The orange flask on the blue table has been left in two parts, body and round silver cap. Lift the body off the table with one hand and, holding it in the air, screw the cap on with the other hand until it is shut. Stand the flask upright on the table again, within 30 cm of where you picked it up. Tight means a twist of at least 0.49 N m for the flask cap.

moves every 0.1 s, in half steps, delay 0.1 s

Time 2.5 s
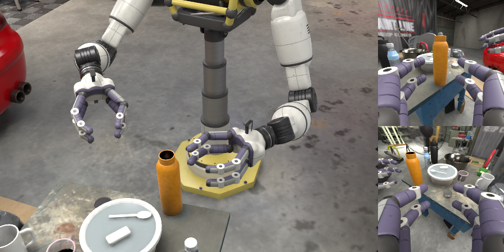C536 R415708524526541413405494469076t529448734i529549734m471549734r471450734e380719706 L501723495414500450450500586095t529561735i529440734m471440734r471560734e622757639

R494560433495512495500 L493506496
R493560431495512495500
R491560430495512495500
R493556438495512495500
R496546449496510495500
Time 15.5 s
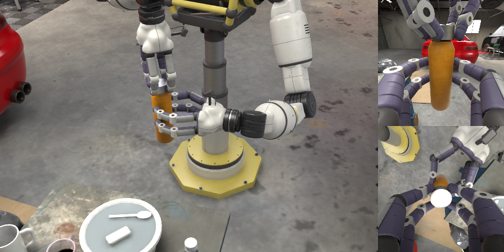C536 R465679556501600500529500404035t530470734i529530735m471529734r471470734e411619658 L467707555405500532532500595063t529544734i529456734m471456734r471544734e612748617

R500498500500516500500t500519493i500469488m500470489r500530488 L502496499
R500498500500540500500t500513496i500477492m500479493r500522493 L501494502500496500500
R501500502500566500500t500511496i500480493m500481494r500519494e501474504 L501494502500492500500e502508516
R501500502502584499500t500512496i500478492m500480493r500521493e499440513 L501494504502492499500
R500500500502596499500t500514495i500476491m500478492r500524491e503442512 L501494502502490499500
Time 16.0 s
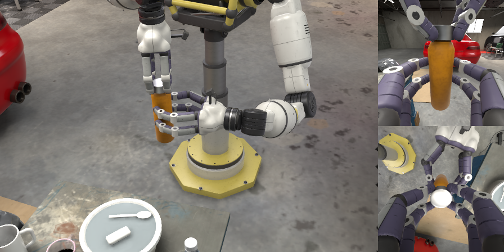C536 R466679556501600500493500400033t530471734i529530734m471528734r471471734e411618659 L467707555404501529529500596063t529544734i529456734m471456734r471544734e613749619

R500500500500596500500 L501494502500490500500
R501502502500598500500t499513495i500478492m500479492r500523492 L501496502500490500500
R501500502500596500500 L501496502501490502500
R500500500502598499500 L501494502501490502500
R500502500502598499500 L501496504500490500500
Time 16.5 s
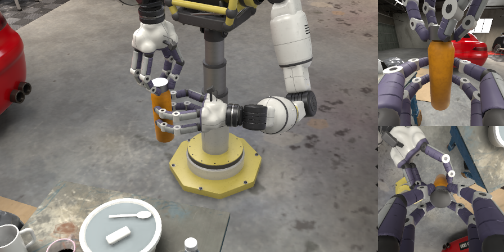C536 R465679556501600500417501444033t530471733i529530734m471528734r471471734e412609660 L467706555402500520520500598063t529544734i529456734m471456734r471544734e615751624

R500502500500596500500i500477491m500478492 L501496502500490500500
R501502502500598500500 L501496504500490500500
R501502502500596500500 L501496504500490500500
R500502500502598499500t500514495i500476492m500477492r500524491 L501496502500490500500
R500502500502596499500 L501496502501490502500
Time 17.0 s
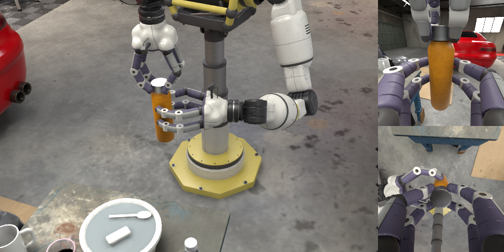C536 R466679556501600500405501532033t530471733i529529734m471528734r471471734e412607661 L468706555401501511511500599063t529544734i529456734m471456734r471544734e618753630

R501500502501594502500 L501496504501490502500
R501502502501598502500 L501496504500490500500
R500500500502596499500e507484502 L501494502500490500500
R498502501502598499500 L501496502500490500500
R500502500502596499500 L501496502501492502500
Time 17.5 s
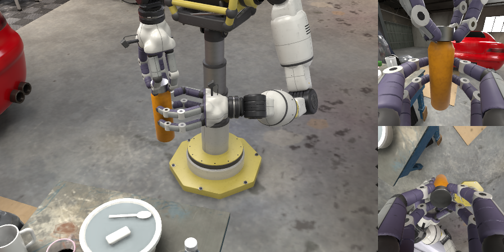C536 R465679556501600500467500594033t530471733i529529734m471528734r471471734e413604662 L467706556400501502502500600063t529544734i529456734m471456734r471544734e620755635

R501502502500596500500 L501496504501492502500
R501502502502594501500 L501496502500490500500
R501502502502594501500i500477492m500478493r500523492 L501496504500490500500
R500500500502598499500 L501494502501490502500
R498502501500598500500 L499496502501490502500
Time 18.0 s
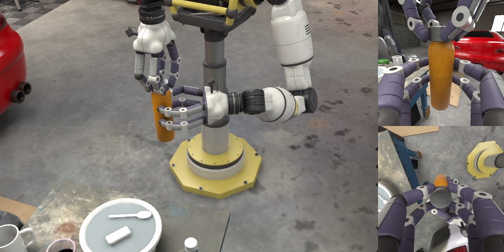C536 R466679556501600500554499584033t530471733i529529734m471528734r471471734e415600662 L468706556400501493493500600063t529544734i529456734m471456734r471544734e621757640

R498500501500596500500 L499496502501490502500
R501502502502598499500 L501496504500490500500
R501502502502592499500 L502494501500490500500
R500502500502582499500t499513495i501478492m501479492 L501494502501492502500
R500502500500570500500 L501496502501492502500
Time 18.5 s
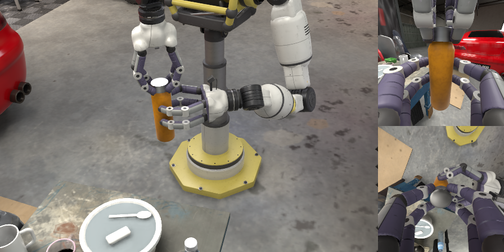C536 R465679556501600500599499511033t530471733i529529734m471528734r471471734e416597663 L468706556401501485485500599063t529544734i529456734m471456734r471544734e621759646

R500502500500558500500 L501496502501494502500
R499502502502550499500 L499496502500494500500
R500502500502548499500i501477492m501478492 Le488506516
R500502500500548500500 L500496500501494502500
R501500502500546500500t499514495r501524491 L501494502501494502500
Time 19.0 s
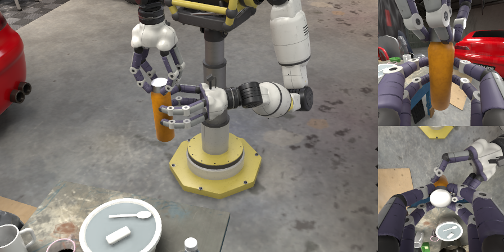C536 R465679556501600500592499460033t530471733i529529734m471528734r471471734e417594664 L467706556402501480480500598063t529544734i529456734m471456734r471544734e619760651

R501500502500548500500
R500502500500550500500t500515495i501477491m501477491r501524491 L500496500500494500500
R500504500500542500500i501477491m501476491r501524491 L500498500500492500500
R500500500500496500500m501476491r501524491 L500498500500500500500
Ri501477492m501476491r501524491
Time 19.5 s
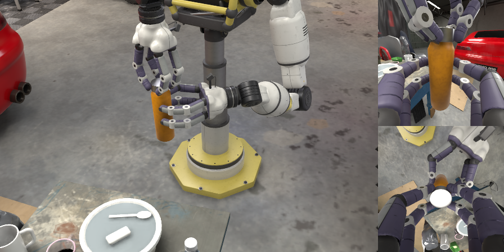C536 R465679556501600500571499430032t530471733i529529734m471528734r471471734e418592664 L467705557402501478478500598063t529544734i529455734m471455734r471544734e618761653

Rr501525491
L499498504
R501498502
Rt499512496i501479493m501480493r501521493
R500500500t500505498i500491497m500492497r500509497
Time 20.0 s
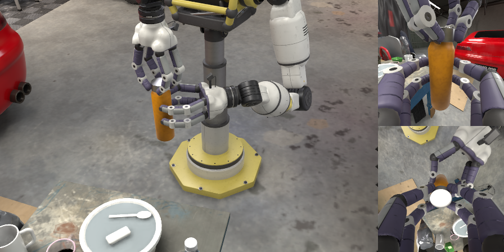C536 R465679556501600500576499435032t530472733i529530734m471528734r471471734e418592664 L468705556403501477477500597063t529544734i529456734m471456734r471544734e618761653

Rt500499500i500501500m500501500r500499500
Rt500497500i500503500m500503500r500498500
Rt500496500i500504500m500504500r500496500
Rt499485500i500514500m500516500r500485500
Rt499471501i500527500m500530500r500472500
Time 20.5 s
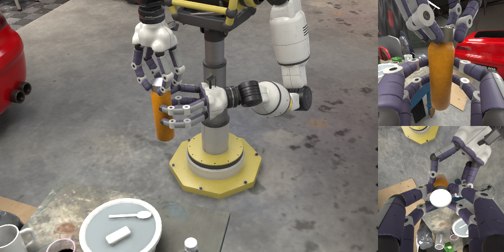C536 R465679556501600500577499436046t531465734i529536734m471534734r471465734e418592664 L467705556402501478478500598063t529544734i529456734m471456734r471544734e618761652

Rt499479501i500521500m500523500r500478500
Rt499490500i500511500m500512500r500489500
Rm500501500
Rt500501500
R500498500
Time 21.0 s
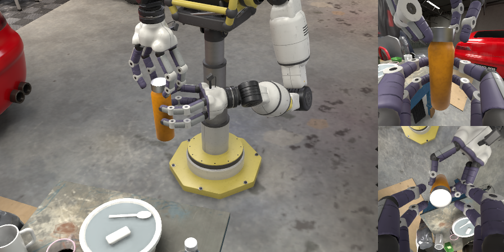C536 R465679556501600500577499436086t529444734i529556734m471556734r471444734e418592664 L467705556402501478478500598063t529544734i529456734m471456734r471544734e618761652

R500494500
R501482502
R501470502e501494502
R497458505496498501500e488486510 L501498498i500536489
R495454512494496500500 L502500491
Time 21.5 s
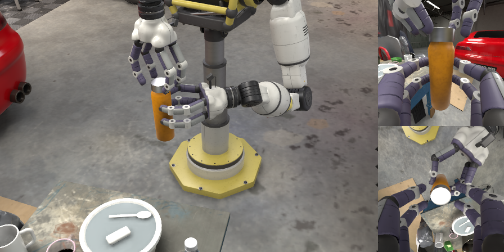C536 R465673556501600499577499436086t530445734i529556734m471555734r471444734e417590665 L468705556402501478478500598063t529544734i529456734m471456734r471544734e618761652

R488458524487494499500 L502502470500496500500
R481464536480490502500 L504504447500492500500
R475472544475486501500 L506508426500490500500e481496476
R474476549475484499500 L510512410500488500500e477496471
R473478551475484499500 L510514402500488500500e476494467
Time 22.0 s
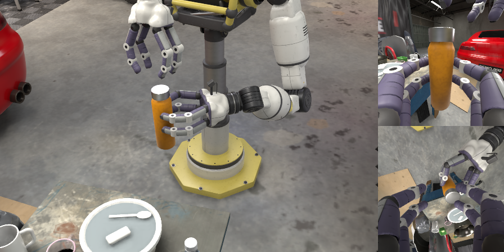C536 R461664563499598482582490444086t530445734i529556734m471555734r471444734e402579676 L469707543404501473473500596063t529544734i529456734m471456734r471544734e616760648

R473478551475484499500 L510512402498486501500e474494468
R475476551475484501500 L509512400500484500500e472494468
R473478551475484501500 L509514400500484500500e472494468
R476482546479486500500 L508514402500484500500e470492469
R478484541481488499500 L510514402499484498500e470492469
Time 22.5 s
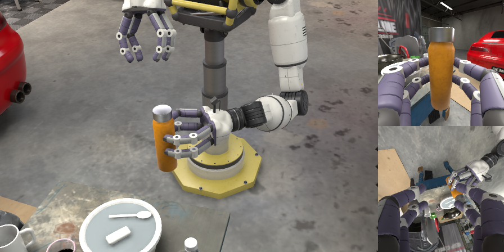C536 R454658575501590457590480461086t530445734i529556734m471555734r471444734e379567698 L472711516407500464464500593063t529544734i529456734m471456734r471544734e611758638

R485488527489492499500 L510512404499484498500e468490468
R494494514496494499500 L512514401502484499500e467490466
R499498502 L508514404502484499500e468488468
L509514406500484500500e468488468
L508518425499486498500e473490477
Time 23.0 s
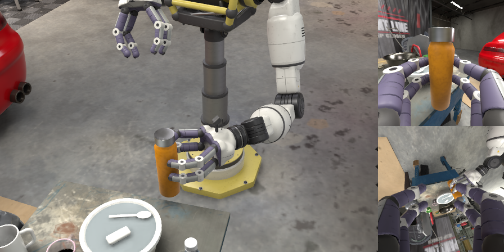C536 R452656580504586450592477468086t530445734i529556734m471555734r471444734e370565709 L474715490411499454454500589063t529544734i529456734m471456734r471544734e603754627

R501500502 L506526446499490498500
L503530472
R501500502 L501530489502494499500
L500526500
L499518502
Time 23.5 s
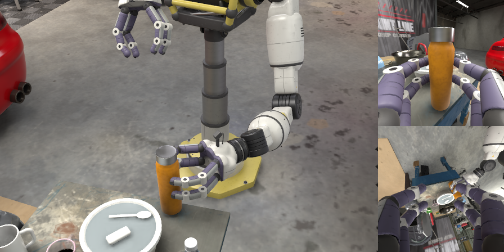C536 R452656580504587450592477468086t530445734i529556734m471555734r471444734e370566708 L475723479414500449449500586063t529544734i529456734m471456734r471544734e600753623

L501510502
L500506500
hold
hold
L500498500500500500500
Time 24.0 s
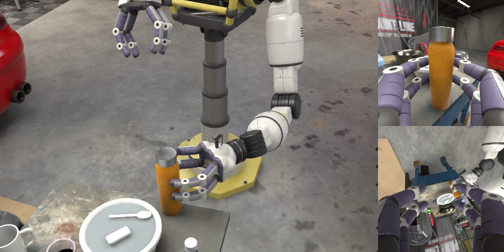C536 R452656580505587450592477468086t530445734i529556734m471555734r471444734e370566708 L475724479414500448448500586063t529544734i529456734m471456734r471544734e599753625

hold
hold
hold
hold
L500498500
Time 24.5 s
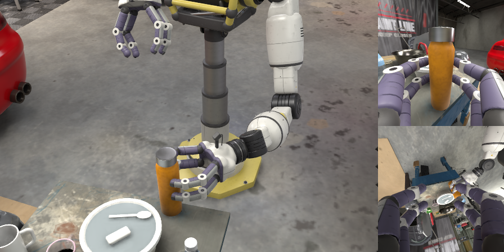C536 R452656580505587450592477468086t530445734i529556734m471555734r471444734e370566708 L475724479414500448448500586063t529544734i529456734m471456734r471544734e599753625

hold
hold
hold
L500502500t500485496i500521495m500521494r500479494
L502504499t500499500i500502500m500502500r500498500
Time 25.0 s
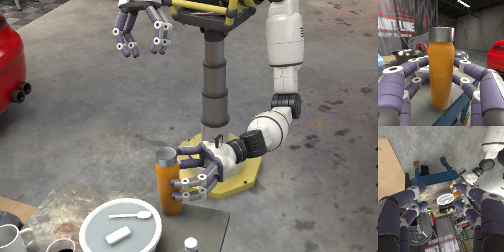C536 R452656580505587450592477468086t530445734i529556734m471555734r471444734e370566708 L475724479414500448448500586063t529544734i529456734m471456734r471544734e599753625

L502506499t500502500i500498500m500498500r500502500
Lt500504500i500496500m500496500r500503500
L500506500t500508500i500491500m500491500r500509500
Lt500511500i500489500m500489500r500512500
Lt500507500i500492500m500492500r500509500
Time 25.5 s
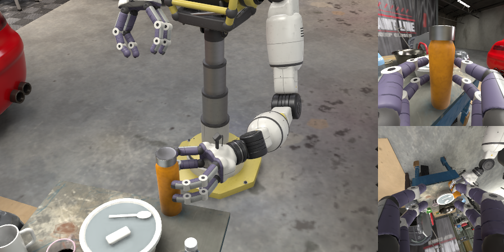C536 R452656580505587450592477468086t530445734i529556734m471555734r471444734e370566708 L475725479414500448448500586077t529552734i529449734m471449734r471551734e599753625

Lr500504500
hold
Lr500499500
L502500501t500508500i500491500m500491500r500508500
L507500504
L515500508t500507500
L525500516
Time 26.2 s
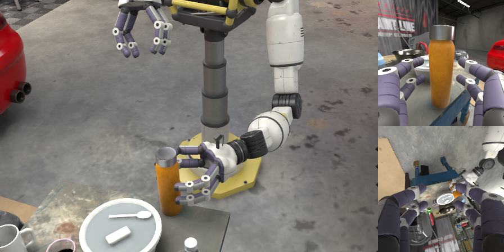C536 R452656580505587450592477468086t530445734i529556734m471555734r471444734e370566708 L476725480414500448448500586102t529564734i529436734m471436734r471564734e600754625

L538500523
L549498528e539510528
L557494534e545510533
L565488540500502500500e553508535
L570484541e558506538
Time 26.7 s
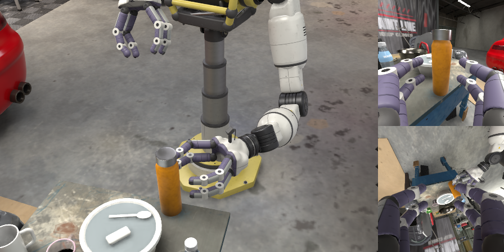C536 R452656580505586450592476468086t530445734i529556734m471555734r471444734e370566708 L488724487415500448448500585105t529565734i529435734m471435734r471565734e609756632

L572482542e561502539
L563484538e553500535
L550486530e541500528
R500500500 L530492518
hold
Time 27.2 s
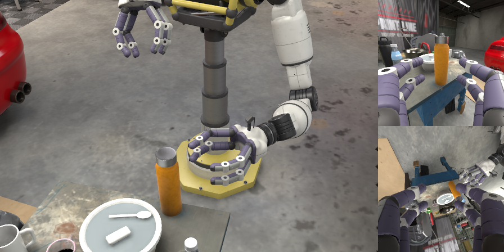C536 R452656580505586450592476468086t530445734i529556734m471555734r471444734e370566708 L505720497415500448448500585105t529565734i529435734m471435734r471565734e623757642

L502498501
hold
hold
hold
hold
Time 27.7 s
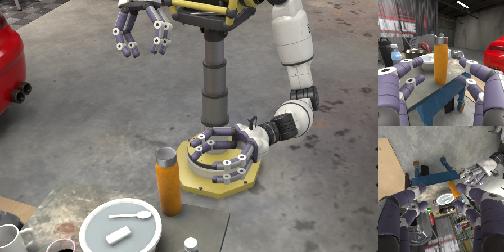C536 R452656580505587450592477468086t530445734i529556734m471555734r471444734e370566708 L505720498414500449449500586105t529565734i529435734m471435734r471565734e625757643

hold
hold
hold
hold
hold
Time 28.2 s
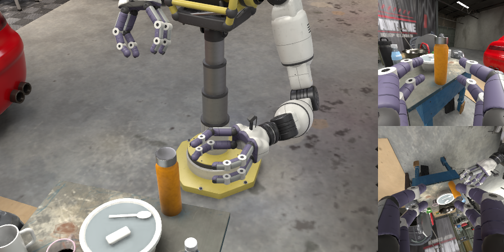C536 R452656580505587450592477468086t530445734i529556734m471555734r471444734e370565708 L505720497414500449449500586105t529565734i529435734m471435734r471565734e625757642

done
